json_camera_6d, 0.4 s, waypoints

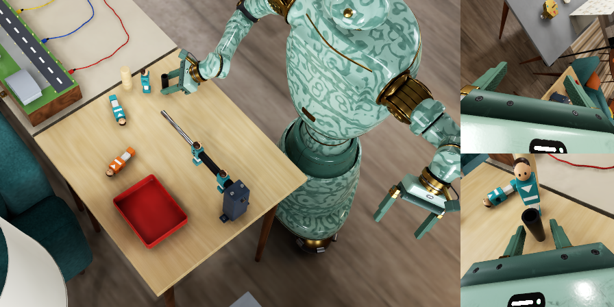R -217 -233 2004, -84 23 48, 4 -87 48, 48. L 400 168 1409, -46 78 43, -89 -38 -27, 110. Base. Camera 1688, 5 -49 -87
{"right": {"position": [-0.217, -0.233, 2.004], "rotation": [-0.536, -0.427, -0.728, 0.038, -0.874, 0.485], "gripper": 0.048}, "left": {"position": [0.400, 0.168, 1.409], "rotation": [0.045, 0.504, -0.863, -0.886, -0.379, -0.268], "gripper": 0.110}, "base": [0.000, 0.000, 0.000]}

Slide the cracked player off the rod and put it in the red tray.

{"right": {"position": [-0.171, -0.216, 1.962], "rotation": [-0.537, -0.385, -0.751, -0.048, -0.874, 0.483], "gripper": 0.054}, "left": {"position": [0.401, 0.168, 1.409], "rotation": [0.045, 0.504, -0.863, -0.886, -0.379, -0.268], "gripper": 0.110}, "base": [0.000, 0.000, 0.000]}
